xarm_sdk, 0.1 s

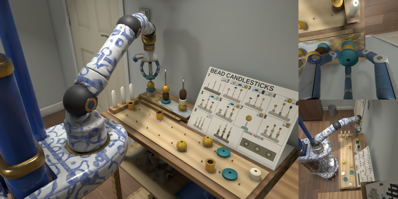R 598 246 154, 0 0 -100, 64 77 0, 47, tips 0 -31 146, 28 16 146, -28 16 146. Base. Camera -252 -702 688, 58 66 -47, 74 -67 -4
arm.set_servo_cartesian([598.0, 246.0, 153.8, -179.9, 0.3, 140.3])
arm.set_gripper_position(284)
arm.move_thumb(0.0, -31.1, 146.1)
arm.move_index(27.6, 15.8, 146.0)
arm.move_middle(-28.0, 15.9, 146.2)
base.move(0.0, 0.0, 0.0)

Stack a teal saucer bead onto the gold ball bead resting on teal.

arm.set_servo_cartesian([598.2, 246.1, 139.6, -179.9, 0.3, 140.3])
arm.set_gripper_position(197)
arm.move_thumb(0.0, -23.2, 143.7)
arm.move_index(16.8, 9.7, 142.6)
arm.move_middle(-16.9, 9.9, 142.7)
